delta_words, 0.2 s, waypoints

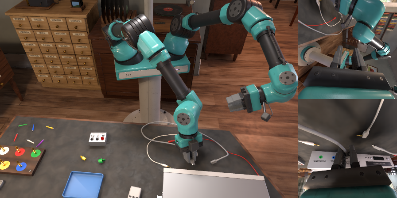R 159 765 482, 12 92 -38, 94 2 35, 14. L 324 610 625, -92 39 0, -39 -91 13, 28. Camera 805, 0 68 73, 100 1 0

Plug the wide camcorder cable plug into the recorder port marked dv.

R right 5 down 5 near 5 tipnear 1 cw 9 tipright 1 close 14 L right 0 tipaway 0
